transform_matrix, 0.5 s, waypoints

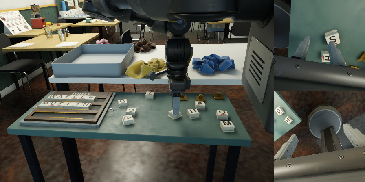R 322 -78 330, 0 0 -100, -26 -96 0, 110. L 370 319 60, 1 0 -100, 98 17 0, 44. Base. Camera -294 274 437, 87 24 -42, 25 -97 -5
right matrix: 0.965 -0.262 -0.003 0.322 -0.262 -0.965 -0.001 -0.078 -0.002 0.001 -1.000 0.330; gripper: 0.110
left matrix: -0.173 0.985 0.005 0.370 0.985 0.173 -0.002 0.319 -0.003 0.005 -1.000 0.060; gripper: 0.044
base: 0.000 0.000 0.000

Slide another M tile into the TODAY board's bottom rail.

right matrix: 0.965 -0.262 -0.003 0.322 -0.262 -0.965 0.000 -0.078 -0.003 0.001 -1.000 0.330
left matrix: -0.206 0.979 -0.002 0.363 0.979 0.206 -0.005 0.158 -0.004 -0.003 -1.000 0.051
